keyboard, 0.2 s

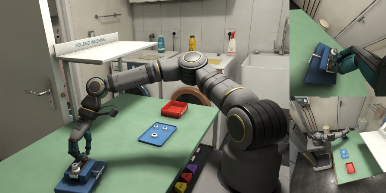R -222 429 623, 1 100 3, -63 3 -78, 12, tips 15 26 105, 20 50 105, 5 51 105. Base. Camera 512, -2 36 93, 100 6 0

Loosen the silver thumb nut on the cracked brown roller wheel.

> d1 q18 x12 thumb 0 -2 0 index 1 1 0 middle 0 2 1
